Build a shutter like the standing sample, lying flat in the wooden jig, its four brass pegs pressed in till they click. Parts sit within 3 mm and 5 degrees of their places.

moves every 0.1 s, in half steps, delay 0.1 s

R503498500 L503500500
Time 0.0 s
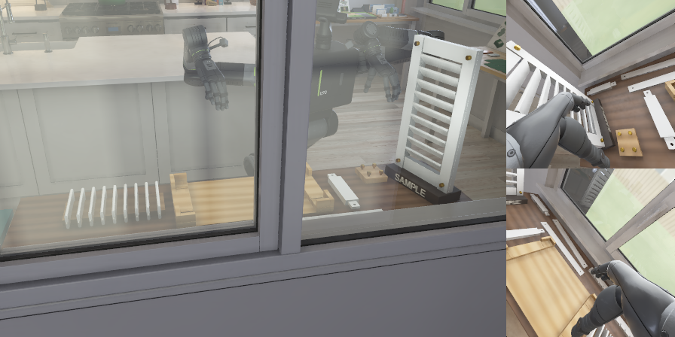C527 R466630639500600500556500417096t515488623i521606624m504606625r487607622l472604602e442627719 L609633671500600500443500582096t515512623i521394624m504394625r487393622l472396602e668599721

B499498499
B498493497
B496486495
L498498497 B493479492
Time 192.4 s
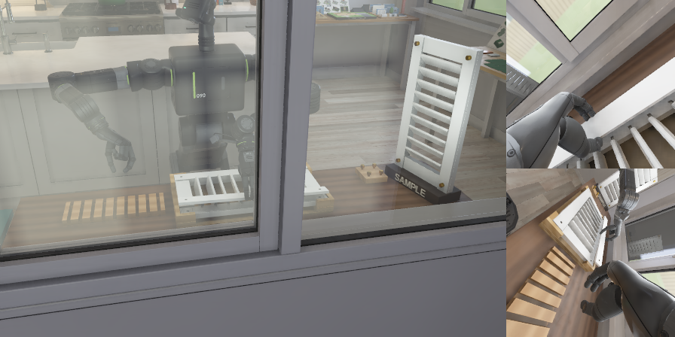C527 R390677603502591458600500506023t515528625i524565625m506566626r490540566l478539559e323632683 L494694596505599487478514596038t515482625i523429625m506429626r490458556l478458550e547639678

L501510502
L502522499500500503500
L502524499
L503514500498498501500
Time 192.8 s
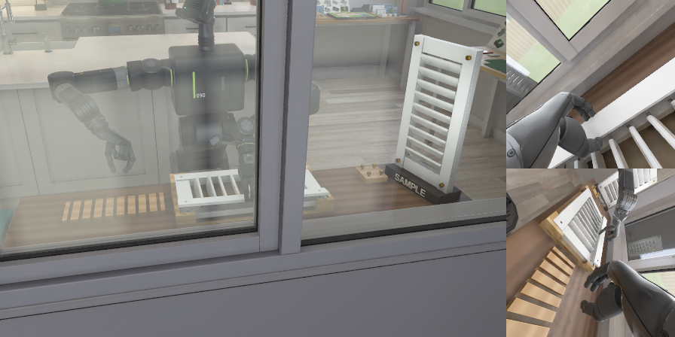C527 R389677603502591458600500506023t515528625i524565625m506566626r490540566l478539559e323632683 L494697596504599487478514597038t515482625i523429625m506429626r490458556l478458550e546640678

L507506505
L511500507
L509502505500500497500
L504506502
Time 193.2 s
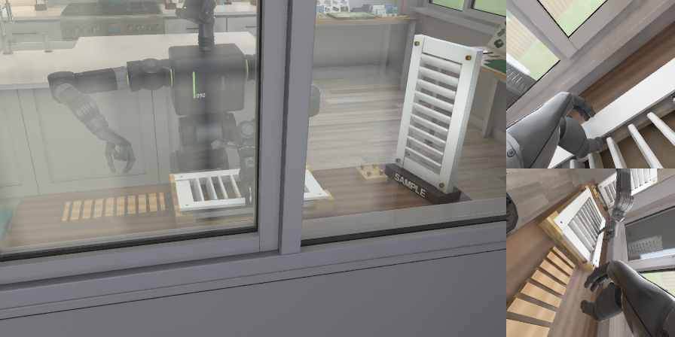C527 R389677603502591458600500506023t515528625i524565625m506566626r490540566l478539559e323632683 L495699596504599486477514596038t515482625i523429625m506429626r490458556l478458550e547642678

L500508503502500496500
L499506506502500496500
L496502514500500497500
L495500522502500499500
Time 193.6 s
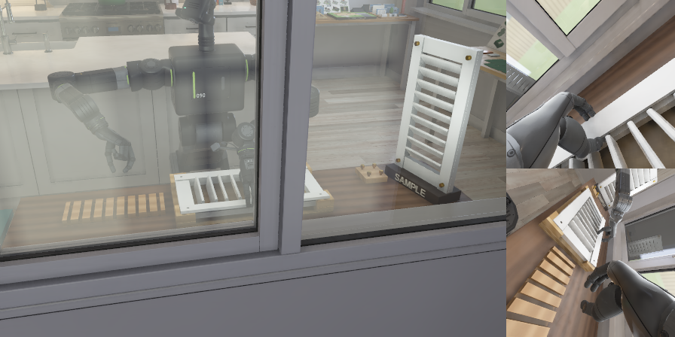C527 R389677603502591458600500506023t515528625i524565625m506566626r490540566l478539559e323632683 L495701596506599487477514596038t515482625i523429625m506429626r490458556l478458550e546643678

L497502515510500503500
L498504504517500505500
L500506497519500505500
L501504494515500503500e484490490
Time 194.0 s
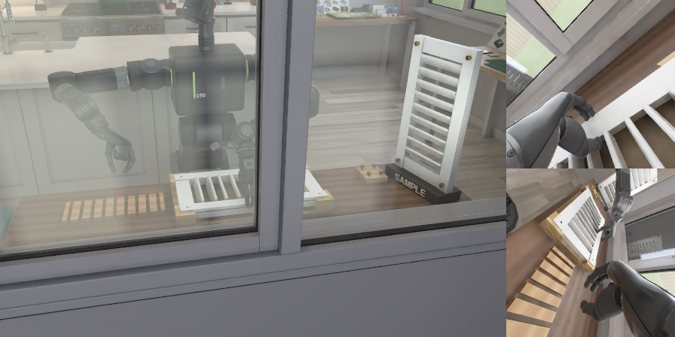C527 R389677603502591458600500506023t515528625i524565625m506566626r490540566l478539559e323632683 L494702598505600493477508597038t515481625i523428625m506428626r490458556l478458550e546643678

L501502494508500501500
L501500494
hold
hold
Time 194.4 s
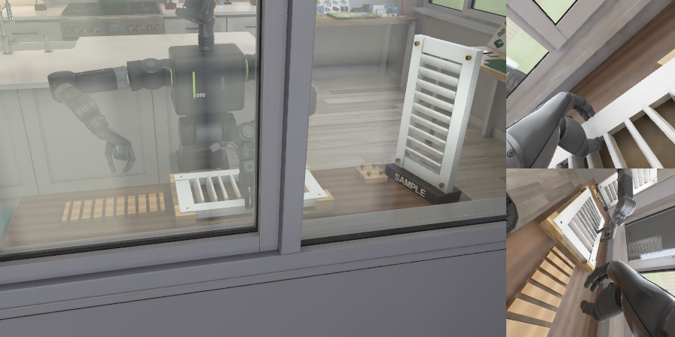C527 R389677603502591458600500506023t515528625i524565625m506566626r490540566l478539559e323632683 L494702597504600501477500597038t515482625i523429625m505429626r490458556l478458550e543641676

hold
L501498502t501483497i500508498m500508497
Lt500499500i500500501m500501500
L501496502t500501500i500499500m500499500
L501494502t500501500i500498500m500498500
L501486502t500501500m500498500
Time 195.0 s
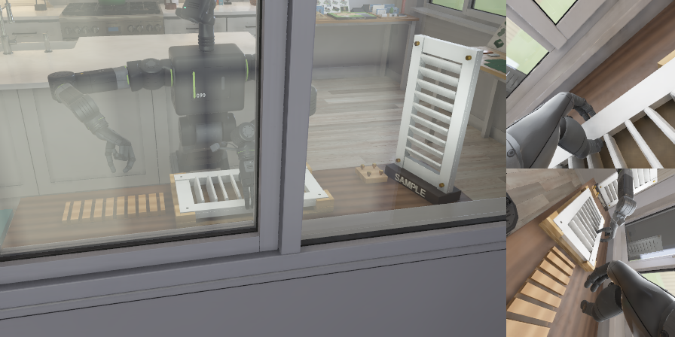C527 R389677603502591458600500506023t515528625i524565625m506566626r490540566l478539559e323632683 L494702597504600501477500597042t514485625i523428626m505427626r490458556l478458550e543641676

L501474502t500502500i500497500m500498500
L501460502t500506500i500493500m500492500r500500503l500502503
L502454503t501503500r500501504l500501503
L502458503r500503504l501502506
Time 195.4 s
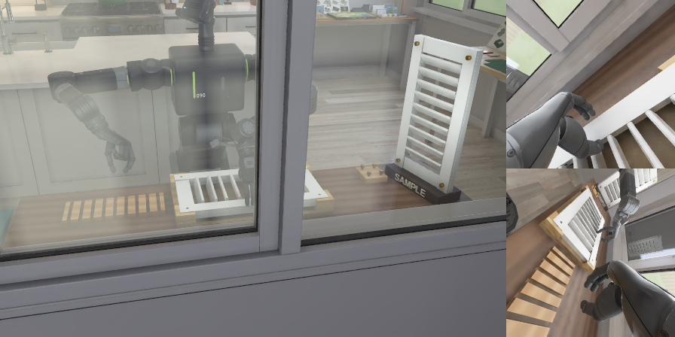C527 R389677603502591458600500506023t515528625i524565625m506566626r490540566l478539559e323632683 L494696597504600500477501597051t514488625i523422626m506422626r490458558l478459552e544638676

L500472503t500499500i500498500m501499500r500501505l501501503
L500486503r500501504l500500502
Lr500499503l500500502
L501496502r500500502
